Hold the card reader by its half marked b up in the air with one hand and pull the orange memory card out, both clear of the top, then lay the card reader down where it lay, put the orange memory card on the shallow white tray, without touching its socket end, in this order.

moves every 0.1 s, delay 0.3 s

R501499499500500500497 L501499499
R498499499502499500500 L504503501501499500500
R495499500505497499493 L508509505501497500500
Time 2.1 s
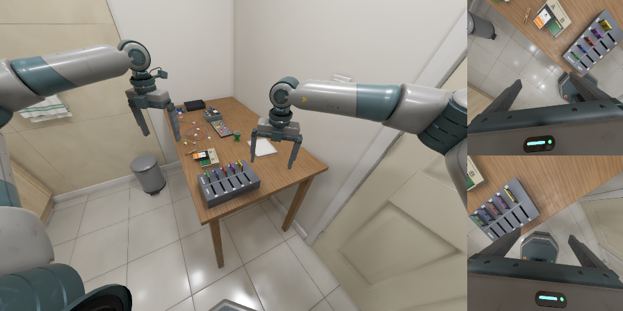C540 R538604362500600500597500474128e608534312 L434584377500600500597500475128e372529320

R488500501510493498500 L517519513502494500500
R482500502515490497492 L525529521503490499500
R477501503519487497500 L533537527504487499500
R474500503521486497492 L536541531505486499500
R472499503522486498500 L538541532505486500500e533509529
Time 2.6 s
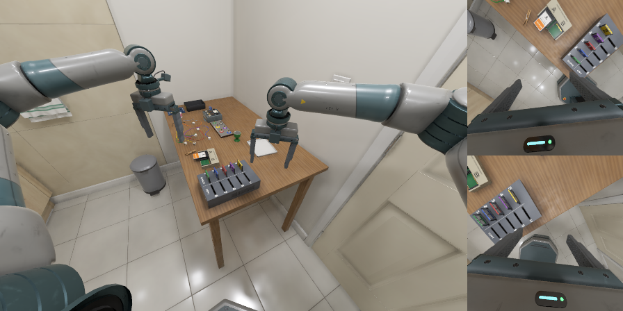C540 R536604362501600507598500479109e608533312 L437589380500600501598500479128e374530322

R471498503522486499493 L538541533505486500500e536509529
R471498503522486500500 L538541533506485500500e538511529
R471498503522485501492 L537542532506485500500e539514528
R470498503522485502500 L536544531506486500500e540517527
R469498502522485503493 L535545530505486500500e542519526
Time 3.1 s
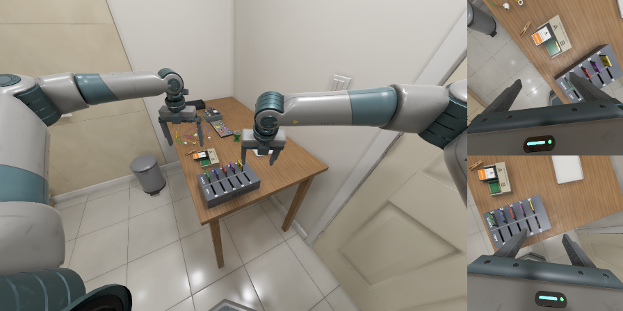C540 R525604364501593537600500498095e605530313 L451606394500600506600501499128e386533333

R469497502522486503500 L532548527505486500500e541522524
R469496501521486504496 L527550524506486500500
R472496500519487504500 L520547518505487501500
R478497499515489504500 L513539511504490500500
R485497499510493503500 L508525506503493500500
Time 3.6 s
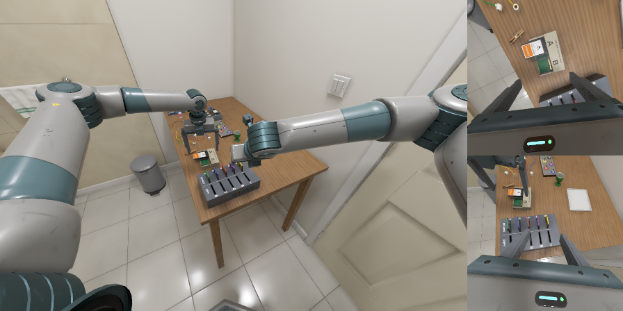C540 R512604366488577563598500519076e602533314 L465625407497599512598501520128e402540344

L504513502
hold
hold
hold
hold
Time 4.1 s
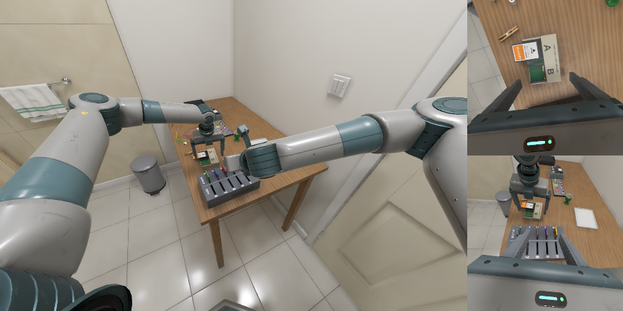C540 R504603366477565573595500531076e602539316 L470638411495599516595500531128e410547348

hold
R501499498
R502498497 L501497498
hold
L501497498
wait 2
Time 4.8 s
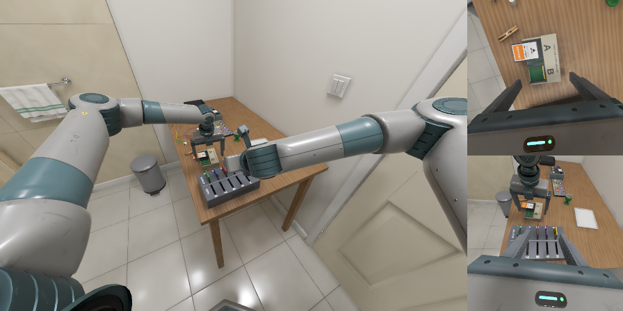C540 R504603366477565573595500531076e602539316 L470638411495599516595500531128e410548348

L500504500
L499511501
L498522502
L498529504e509516504
L498531504
L498527503
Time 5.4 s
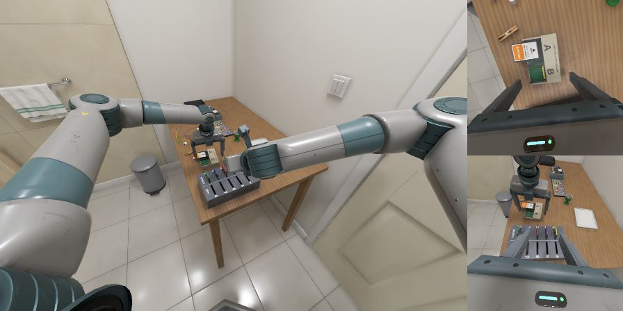C540 R504603366477564573595500531076e602539316 L470640411495599516595500531128e410548348

L499519502
L500512501
L500505500
hold
hold
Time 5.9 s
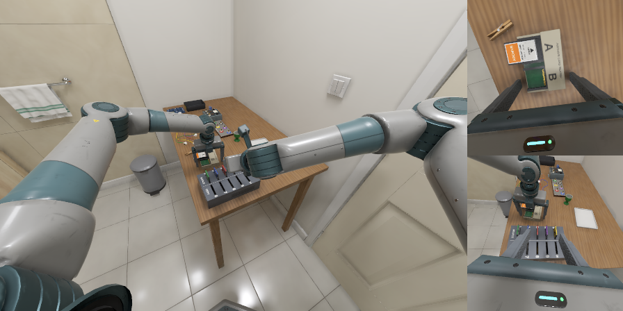C540 R505603365477565573595500531076e602539315 L468651413495599516595500531128e412554349

L501499499500501501460
L501499499500501501460
L501499499500500500460
L501499499501500500460
L500499498501500500490
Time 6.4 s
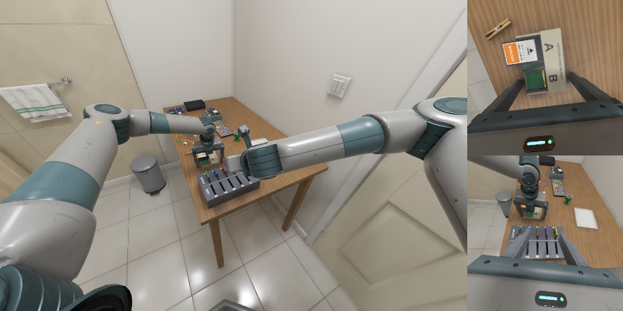C540 R504603365477564573595500531076e602539316 L468653414495599516595500531123e412555349

L500499498500500500490
L500499498500500500490
hold
hold
hold
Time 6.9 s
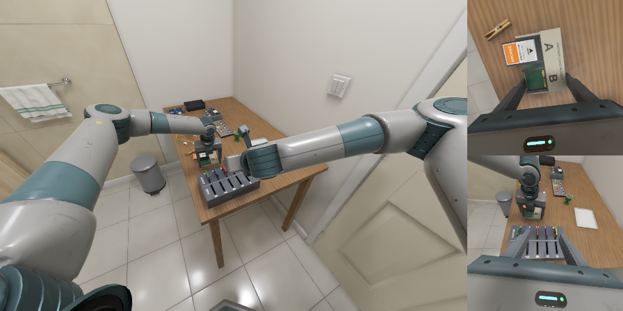C540 R504603365477565573595500531076e602539316 L468653414494598517595500531100e413555349

hold
R499500500 L501493499
R497500502 L501485499501499500500
R495501504 L502469499501495500500
R493502505 L503456499501490500500e503476500
R491502506 L506449497501480500500
R491503507 L509451496500471500500
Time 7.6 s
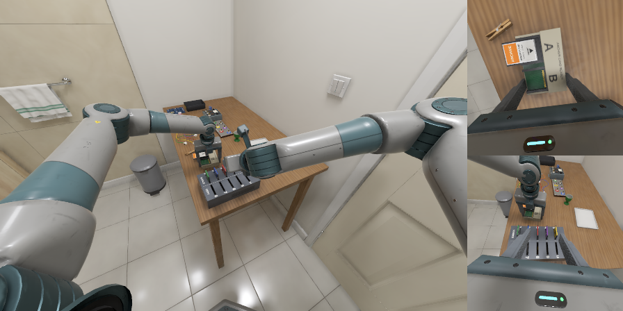C540 R504603366477565573595500531076e602539316 L468651413494599516595500531100e412555349

R491503508 L514455494500464500500
R491503508 L519460494500462500500
R491503508 L524464492501461500500e534483508
R491503507 L529469490501461501500e537486507
R491503507 L532473489501460501500e541487507
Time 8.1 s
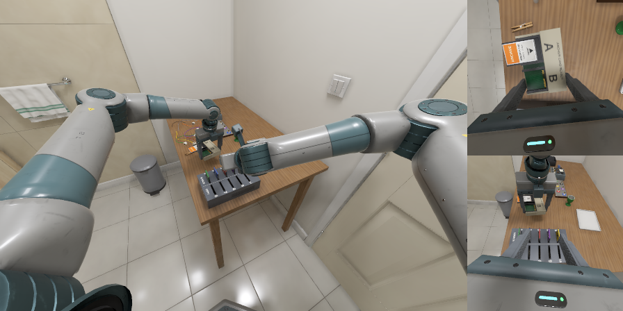C540 R500605370477565573595500531076e598540317 L472633412489599513578500563100e415545350

R490503507 L536478489501460500500e543492507
R490502508 L537482489501460500500e544494506
R491502508 L539486488501461500500e545499506
R491502508 L540489488500461500500e545500504
R491502507 L540492487500463501500
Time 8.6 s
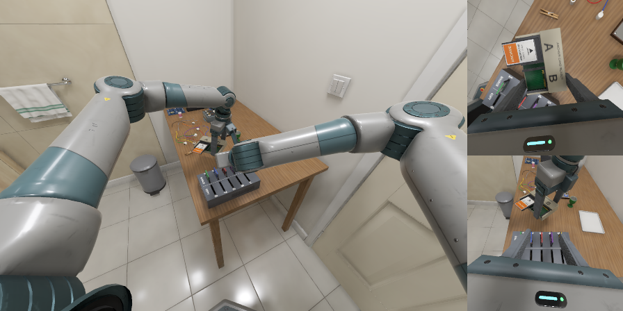C540 R496606373477565573595500531076e594542319 L484621409484598505530500595100e428538352

R493502505 L534494489501468501500
R495501504 L526496491501477501500
R497500501500499501500 L515497495501486500500
hold
hold
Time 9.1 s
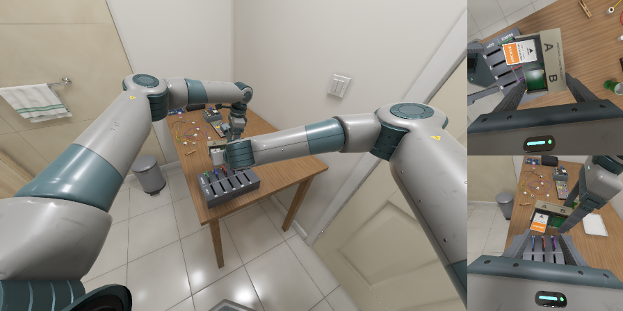C540 R492608377477565573595500531076e589543320 L500618405483598496477500597100e445538353

R500499499
L500498498500500501500
hold
R500501500
R499503503501500500500
R498507507
R497511510
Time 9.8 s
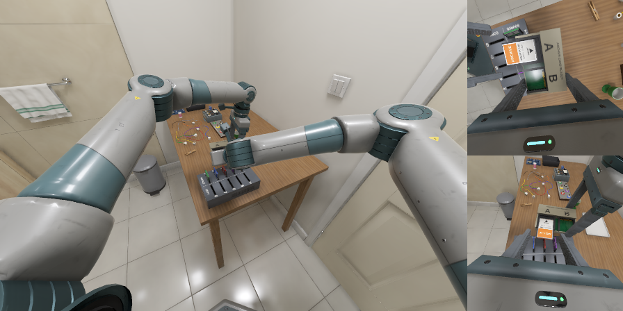C540 R491608377476565572595500532076e589544320 L502618404483598495469500595100e448538353

R496512512501500500500
R496510511
R497507509
R498505505
R499503503
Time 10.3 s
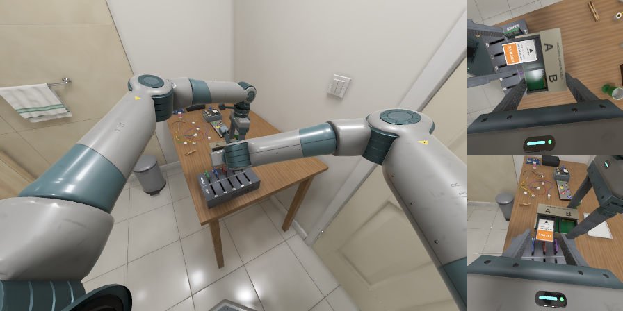C540 R490612381476564573595500532076e588547321 L502618404483598495469500595100e448538353

hold
hold
hold
R501499498500500500460
R501499498500500500460
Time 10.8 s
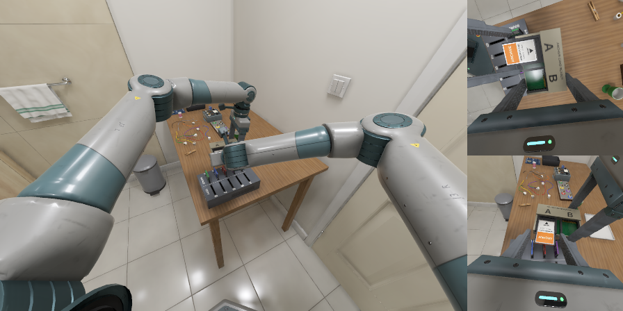C540 R489614384476564573595500532076e586549322 L502618404483598495469500595100e448538353

R501498498500500500460
R500498498500500500490
R500498498500500500490
R500499498501500500490
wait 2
R501498499500500500500
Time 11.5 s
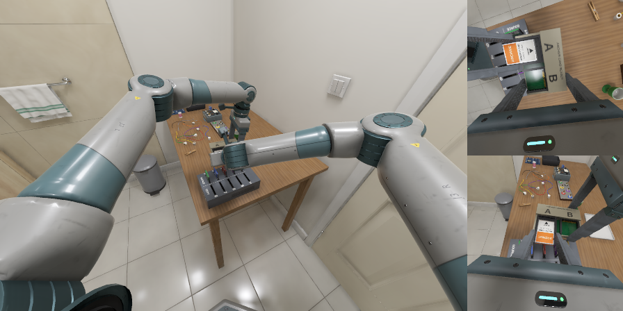C540 R489614384476564573595500532053e586549322 L502618404483598495469500595100e448538353

hold
hold
hold
R501499496
R502499494 L501498499501502501500
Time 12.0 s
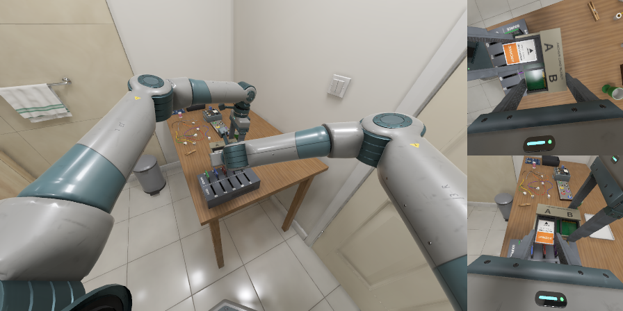C540 R489614384476564573595500531053e586549322 L502618404483598495469500595100e448538353

R502499492499500499500
R503499491 L500498500501503501500
R502499489
R502499488 L498498502502504501500
R502499488 L498498503502504501500
R503499487
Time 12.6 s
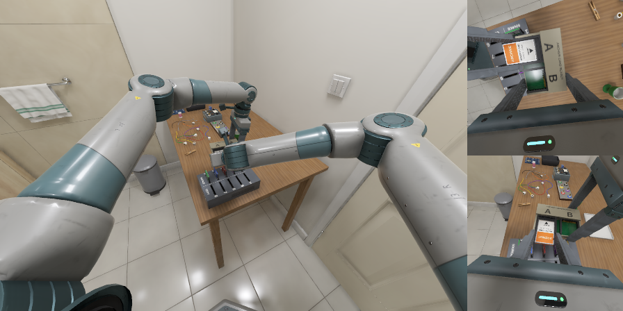C540 R489614383476564573595500531053e586549321 L503618403483598495469500595100e448538353

R503498489500500500500 L499498500500501501500
R504498489 L500498499500498500500
R506499483 L500498498499498500500
R508499477501500500500
R509499471
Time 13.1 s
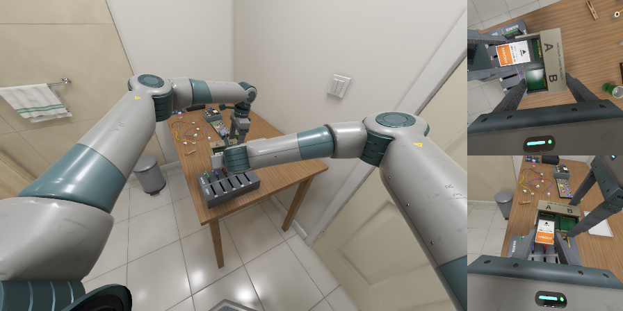C540 R490614380477564573595499531053e587548321 L502618404483598496471499596100e448538353

R510499470
R509499474
R507499480
hold
hold
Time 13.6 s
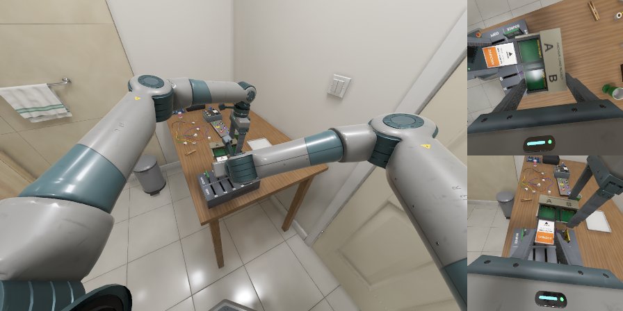C540 R493614371476563573595500532053e591549320 L502618404483598495469500595100e448538354

R501499497
hold
R500499498
hold
hold
hold
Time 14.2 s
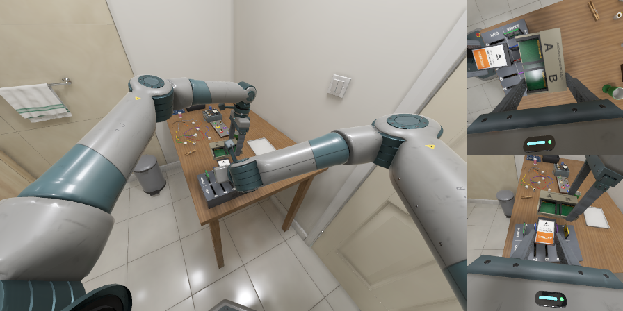C540 R495614366476564573595499531053e592549320 L502618404483598495469500595100e448538354

R500499498
R499499498
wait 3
L495498500500505500500
L488499502500511500500
L477500505500522500500
R501499500 L468501507500530501500e474498498
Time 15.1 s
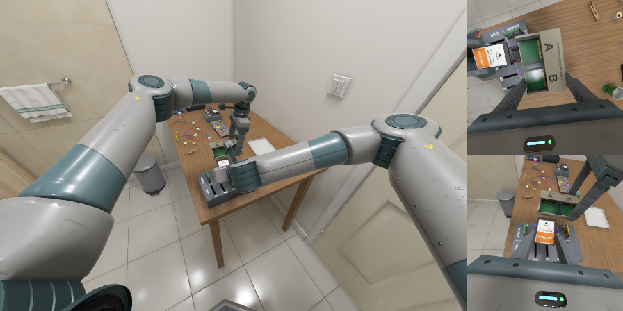C540 R494615366476564573595499531053e592549320 L502618404483598495469500595100e448538354

R506499507 L463503509500535501500
R513499517500501500500 L461505509500537501500
R524499532499502500500 L462508509499538501500
R532499544499503500500 L463512509500539501500
R539500553499504500500 L465516509500539501500e465510495
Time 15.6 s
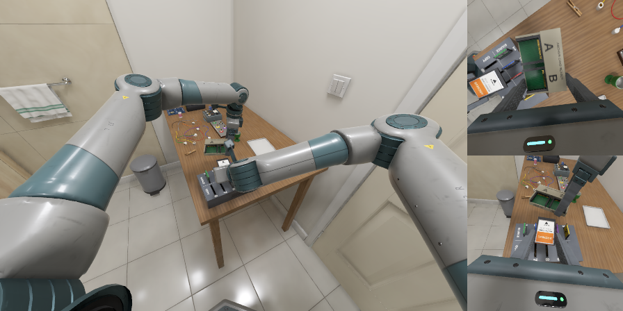C540 R495615367476564573595499531053e592549320 L493619407483598500501500600100e439537353

R541500556499504500500 L468520508500539501500e468512495
R542501557499504500500 L472524506500539501500e471514495
R542502557499504500500 L476528505500538500500e473517495
R542504557499504500500 L481532504500538500500e478519496
R542505558499504500500 L486536504500537500500
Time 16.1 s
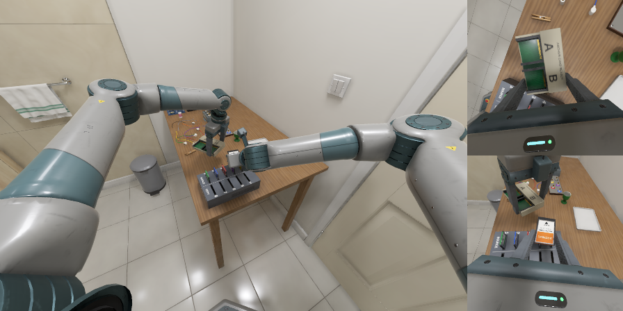C540 R507615385480565573596500527053e600548317 L477625411485598510554500584100e423540351

R542507557499504500500 L491540502500532501500
R542510557499504500500 L494542501501524501500
R541513556499504500500 L497537500501515501500
R540516555499504500500 L499530499501507500500
R538521554499504500500 L500518499
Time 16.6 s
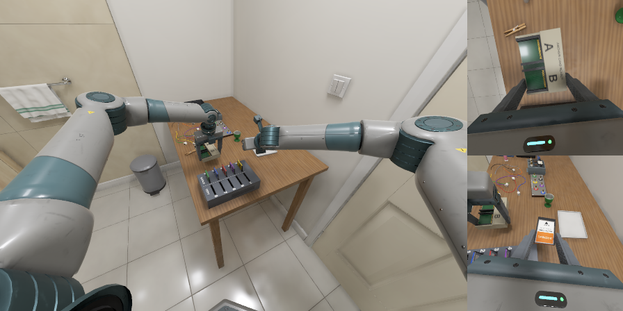C540 R524617410484567572598500522053e604548316 L469640413492599515590500543100e413548349

R537526551 L500510498
R534534547500503500500
R530539541500503500500
R522538530
R515532519
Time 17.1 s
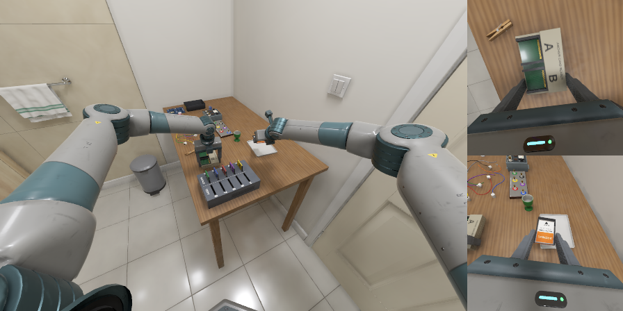C540 R540626434487569571599501517053e597555319 L468652413494598516595500531100e412556349

R508520509501501499500
hold
L501498499501501500500
hold
hold
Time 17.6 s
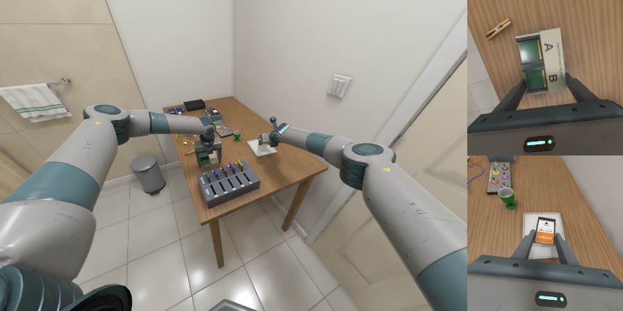C540 R550640447489569571599501514053e585569321 L468653413494598516595500531100e412556349

hold
hold
R500498496
R500497496
R500497496
hold
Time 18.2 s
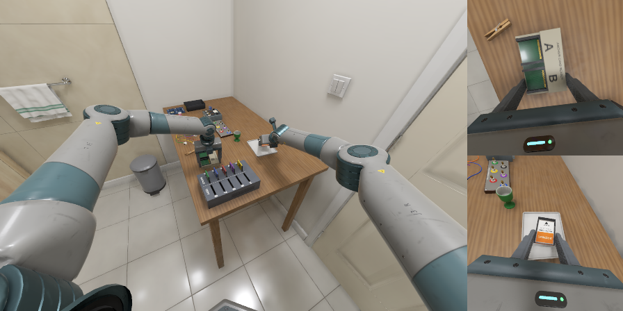C540 R550641447490569571599500514053e584570321 L468653413494598517595500531100e412556349

hold
hold
L500499499500500500528
hold
hold
hold
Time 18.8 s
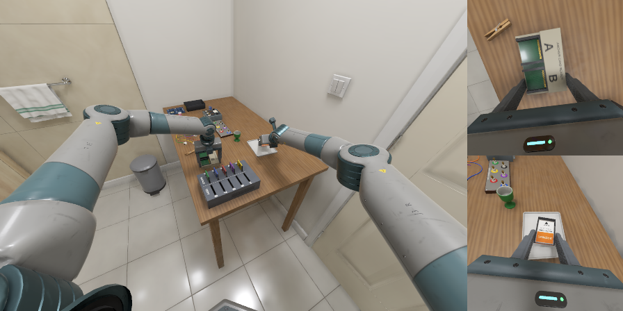C540 R549641447490569571599500514053e584570321 L468653413494598517595500531100e412556349

R501500497 L501495498
R500504497 L501489497e503495501
R500511497 L502479495e500489500
R499518497 L502469493e498484499
R500521497 L502460492e495479497
R500519497 L502455491e496476497
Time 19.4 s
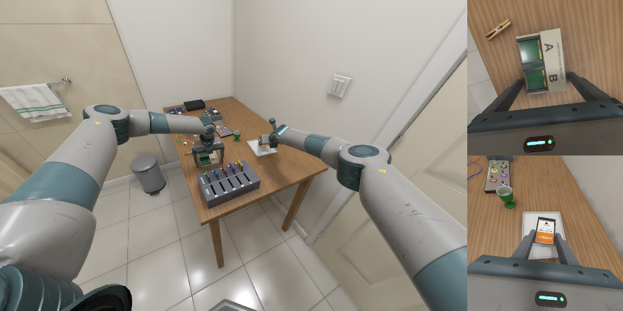C540 R550641447490569571599500514053e584570321 L468652413494598516595500531128e412555349

R500513498 L503456492
R500508497 L503463493
R500504497 L502475495
L501486496
hold
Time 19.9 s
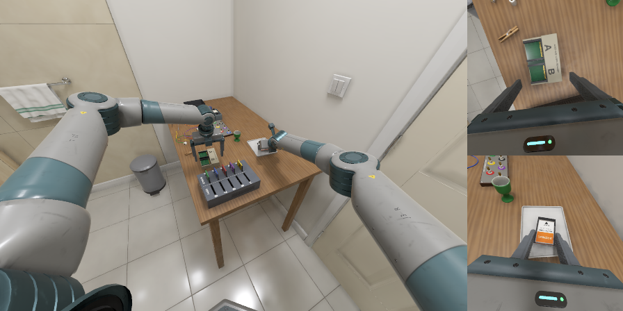C540 R549649447490569571599500514053e581576321 L469637411495598517595500531128e409546347

R500499497
hold
hold
R500498497500500500517
hold
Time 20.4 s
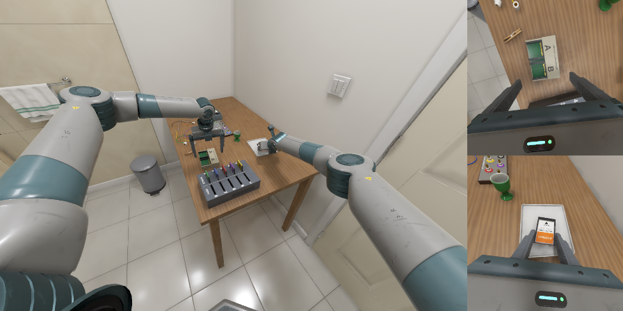C540 R549651447490569571599500514053e580577321 L470631409495598517595500531128e408543347

hold
R501498496
R501497496
R501492496
R501485496500500500513
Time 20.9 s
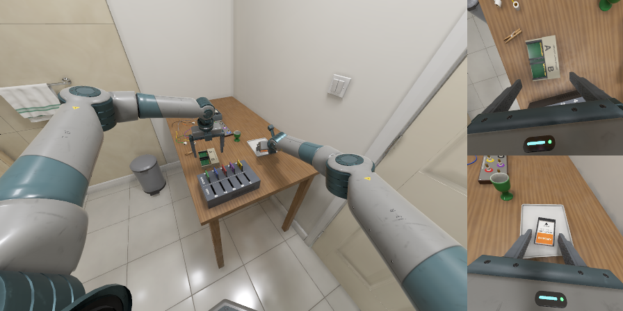C540 R549651447490570571599500514070e579577321 L470631410494598517595500531128e408543347

R501472495
R502459492500500500531
R502448487
R502442484500500501515
R502449484
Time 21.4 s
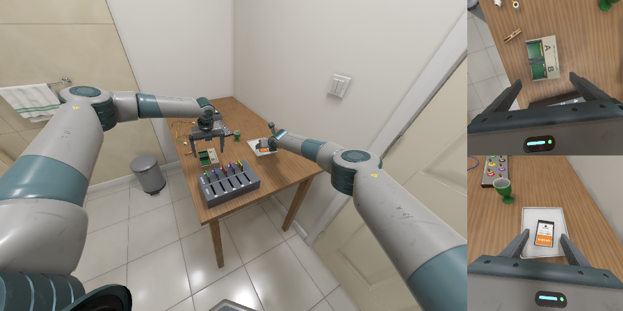C540 R549645447490570571599500514097e582574321 L470631409494598516595500531128e408543347

R502460487
R501477491
R500488495
R500496497500500500500
hold
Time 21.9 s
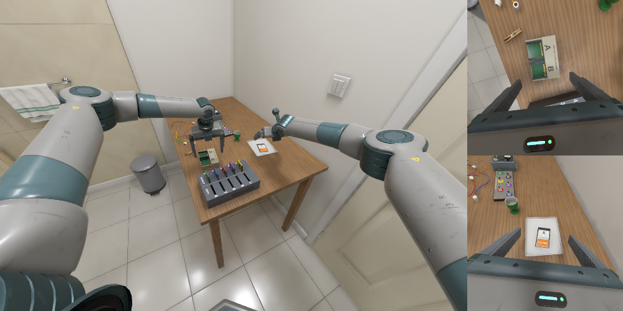C540 R550625442490569571599500514128e594558320 L470631410494598517595500531128e408543347

hold
hold
hold
hold
R501499498
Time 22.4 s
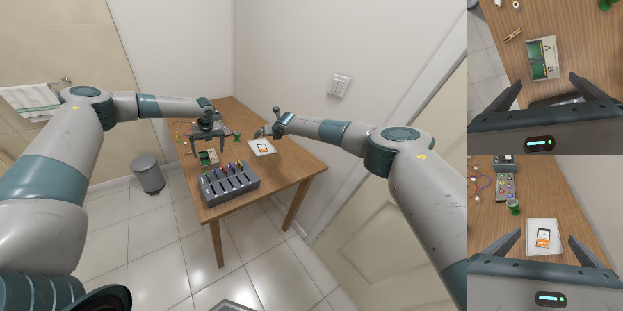C540 R550624442490569571599500514128e595556319 L470631410494598516595500531128e408543347

hold
hold
hold
R501499498
hold
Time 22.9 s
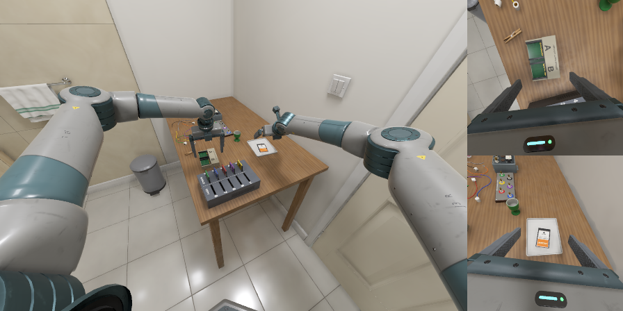C540 R550624442490569571599500514128e595556319 L470631410494598517595500531128e408543347

done
